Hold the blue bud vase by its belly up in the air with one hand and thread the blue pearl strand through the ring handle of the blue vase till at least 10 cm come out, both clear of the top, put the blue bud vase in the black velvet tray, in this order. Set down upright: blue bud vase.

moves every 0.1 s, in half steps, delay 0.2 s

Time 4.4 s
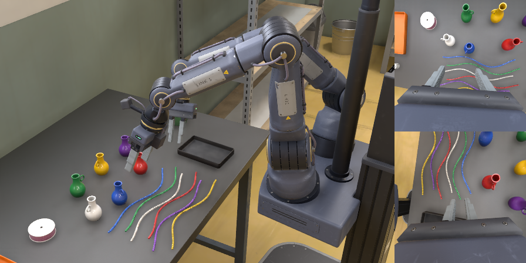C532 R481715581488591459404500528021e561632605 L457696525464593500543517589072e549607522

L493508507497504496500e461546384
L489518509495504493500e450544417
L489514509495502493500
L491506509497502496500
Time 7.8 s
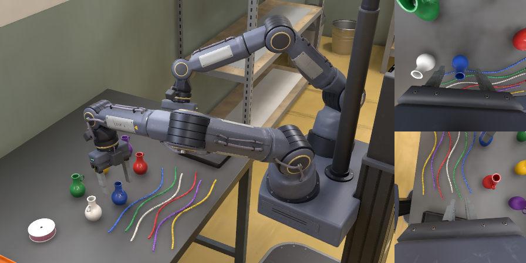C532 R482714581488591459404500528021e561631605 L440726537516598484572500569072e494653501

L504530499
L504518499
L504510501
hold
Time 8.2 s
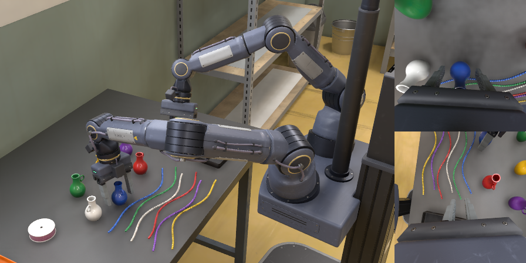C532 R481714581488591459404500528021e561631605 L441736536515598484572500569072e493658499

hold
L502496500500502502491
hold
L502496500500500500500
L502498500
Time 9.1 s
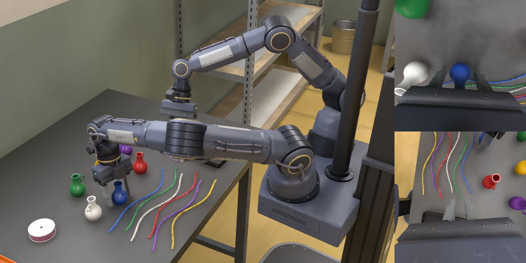C532 R481714581488591459404500528021e561631605 L441737536515598484572500569063e493659499

hold
L504498501500500500491
L502498500
hold
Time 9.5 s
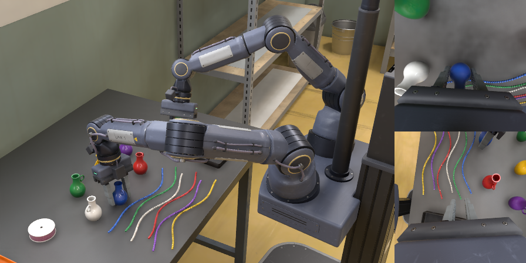C532 R481714581488591459404500528021e561631605 L441737536515598484572500569048e493658499

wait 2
L504488501
L506474501
L508448501
L510428499
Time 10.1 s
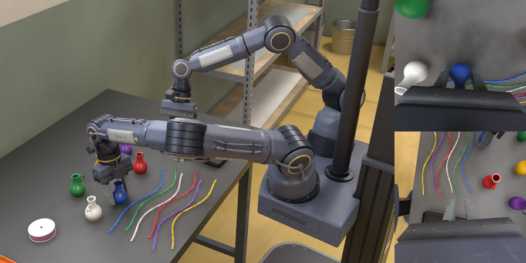C532 R481714581488591459404500528021e561631605 L441736536515598484572500569048e493658499

L512406500e522460499
L514402500e522462499
L510430501508494501500
L505464505516490502500
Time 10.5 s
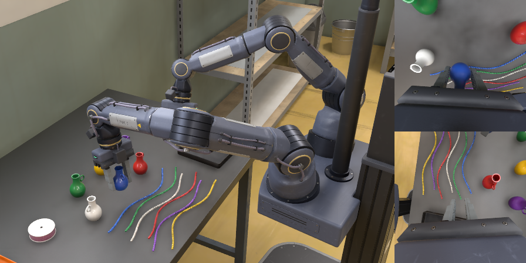C532 R481714581488591459404500528021e561631605 L443721536515598484572500569048e496651499

L503486504522484503500
L505486507528480504500
L505484509532478504500
L503482508532480504500
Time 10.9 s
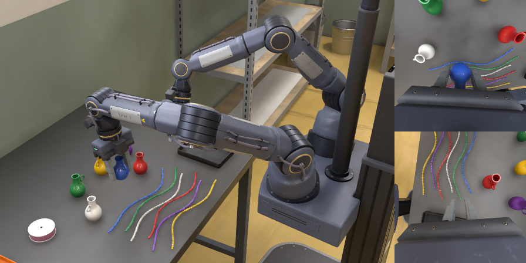C532 R481714581488591459404500528021e561631605 L444713536514599498566492575048e500647496

L503482508532480502500
L503484508532480500500
L503484508532480500500
L505484509533480498500e521518462
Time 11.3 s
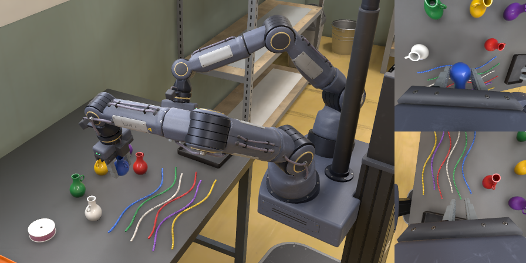C532 R481714581488591459404500528021e561631605 L444710538511597523555475580048e506646488

L505486507531480498500
L503486506531480496500
L503486506533482496500
L503488506535482496500
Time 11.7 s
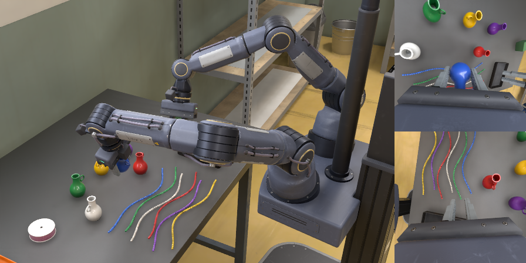C532 R481714581488591459404500528021e561632605 L444708540507589545542456579048e511649481

L503490506533482494500
L503490506533484492500
L503492504533484492500
R502500500 L503490504533484492500
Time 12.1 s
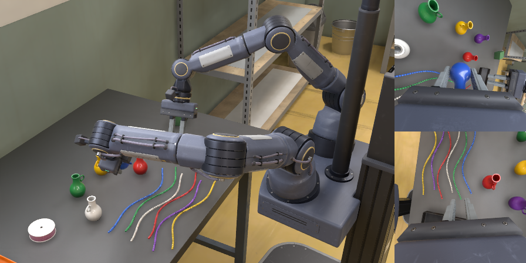C532 R481714581488591459404500528021e561632605 L444706541503575566530436571048e515653474

R500502498 L503490504533484492500e514550468
R497504496 L503490504534486490500
R491508493 L502490502534488490500
R487512490 L502490500534488490500
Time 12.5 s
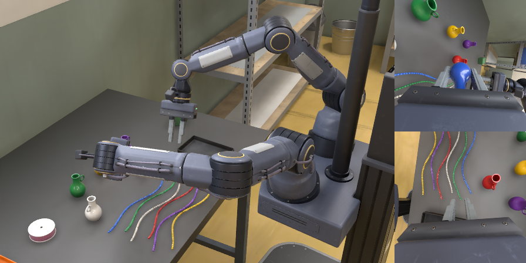C532 R481715581488591459404500528021e561632605 L445705542499557582518419556048e518661467

R482520486 L504492503536488491500
R478524481 L504492501536490489500
R479530477 L504490501536490489500
R481532477 L502490500536490489500
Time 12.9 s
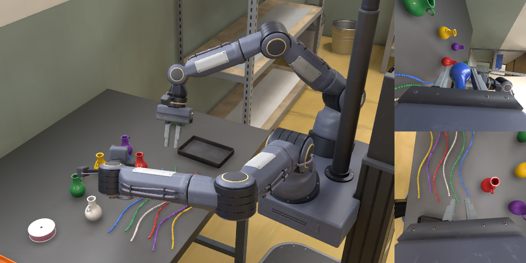C532 R477718578488591459404500528021e558636604 L445703542495535594507407535048e521672462

R488526482 L502492500534492488500
R492520487 L504492501534494488500
R497514492 L504494501530496490500
R501510494 L504496499523498493500
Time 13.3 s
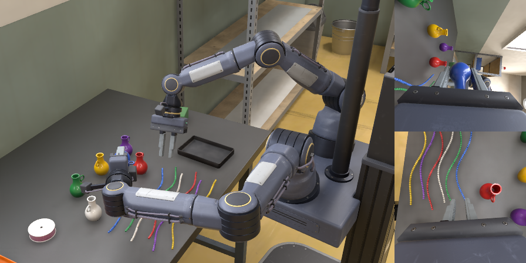C532 R473725574488591459404500528021e554642601 L444702542490511599497401511048e524684459

L502498498513498496500
hold
hold
hold
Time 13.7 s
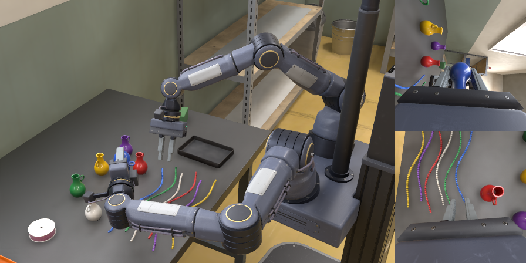C532 R473727573488591459404500528021e553644601 L444702542489498599492400497048e525693458

hold
R501504492
R498512484
R494524471
R491532464
R494536469
